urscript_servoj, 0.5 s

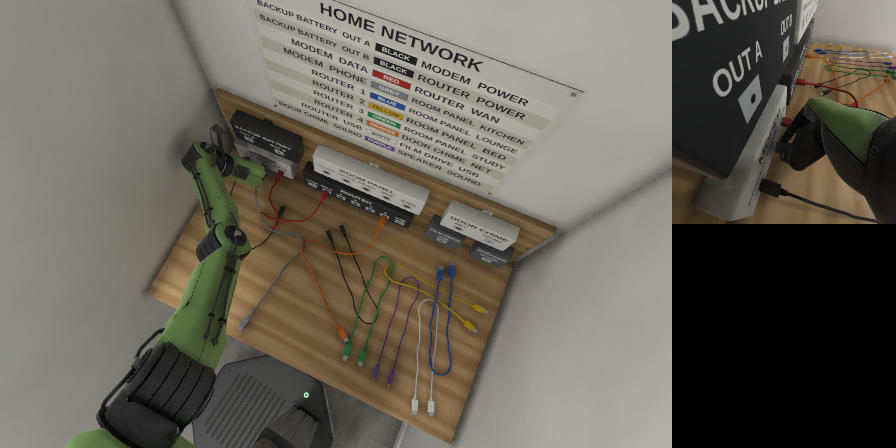R joints 27 42 41 -90 158, 360 -667 875, 16 -46 -87, -99 -11 -13, 0, tips 8 40 122, 15 63 126, 7 45 62, -10 43 55. Torso joints 801. Base. Camera -133 -318 2063, 17 -26 -95, -84 -55 -1
servoj([0.4655, 0.7335, 0.7069, -1.5709, 2.7508])
rq_move(255)
set_thumb([0.008, 0.040, 0.122])
set_index([0.015, 0.063, 0.126])
set_middle([0.007, 0.045, 0.062])
set_ring([-0.010, 0.043, 0.055])
set_torso([0.801])
set_base([0.000, 0.000, 0.0000])

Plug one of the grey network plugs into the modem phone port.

servoj([0.4460, 0.7416, 0.7408, -1.5755, 2.7565])
rq_move(243)
set_thumb([0.008, 0.036, 0.121])
set_index([0.015, 0.067, 0.126])
set_ring([-0.010, 0.043, 0.056])
set_base([0.000, 0.000, 0.0004])
